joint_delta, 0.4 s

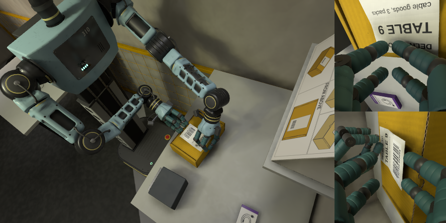R joints 44 11 -100 94 -20 -95 -75, 462 5 111, 89 -14 -43, -43 6 -90, 28, tips 19 -22 131, 19 23 131, -19 22 132, -19 -22 131. L joints 57 -9 -30 26 48 -74 -97, 583 -23 96, -3 -47 -88, 37 82 -44, 3, tips 19 9 131, 19 -10 131, -19 -10 131, -19 10 131. Torso joints 797. Base. Camera 757 -276 854, -44 36 -82, 83 52 -22

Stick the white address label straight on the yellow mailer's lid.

R498592461669456411500521t500489500i500511500m500511500r500488500 L475519496577493469532516t501515505i500500500m500499500r500500500 B500500500
